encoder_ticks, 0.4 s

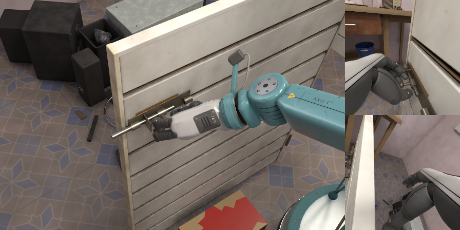R joints 25 28 -19 110 20 -83 26, 509 -251 930, 0 0 -100, 100 0 0, 96, tips 15 -12 123, 21 106 124, 4 106 125. L joints 44 -8 -74 34 -29 -43 157, 590 -21 760, 51 -49 -70, -70 -72 0, 23, tips 14 -27 123, 22 -66 124, 4 -64 123. Torso joints 365. Camera 546 456 1397, 4 -61 -79, -99 -12 4
2333,2372,1830,3296,2273,1098,2341,96,15,-12,123,21,106,124,4,106,125,2543,1951,1206,2432,1716,1557,3832,23,14,-27,123,22,-66,124,4,-64,123,365

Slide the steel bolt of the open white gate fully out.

2334,2372,1831,3298,2274,1096,2341,96,15,-12,123,21,106,124,4,106,125,2510,2131,1190,2790,1800,1397,3734,60,15,-10,124,21,-89,125,4,-84,126,364
